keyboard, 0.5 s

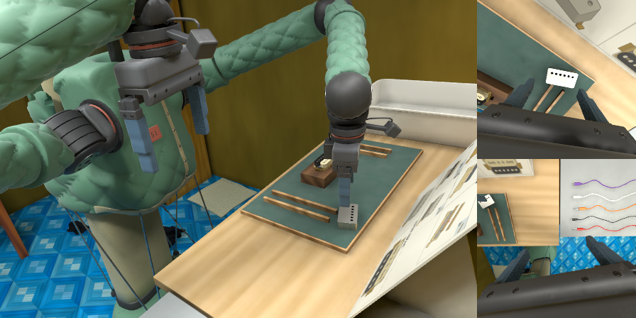R -109 187 447, 0 100 0, -47 0 -88, 110. L 177 428 655, 0 100 1, -34 1 -94, 84. Camera 515, -6 45 89, 99 13 0

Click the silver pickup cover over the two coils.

R> w1 L> f34 s10 q1
